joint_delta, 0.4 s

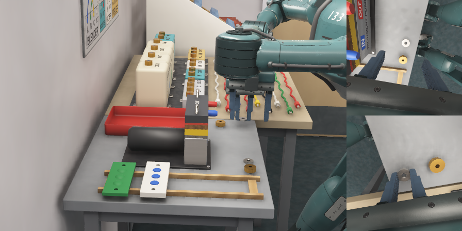R joints 78 72 -103 137 -110 76 -23, 288 -257 36, -1 0 -100, 100 0 -1, 23. L joints 92 15 -94 120 -90 86 10, 295 -6 130, 0 -1 -100, -100 8 0, 74. Torso joints 394. Base. Camera 432 1359 626, 4 -94 -35, -100 -5 1

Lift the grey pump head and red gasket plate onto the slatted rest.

R500500500500500499500477 L575493591415614574451500 B500500500
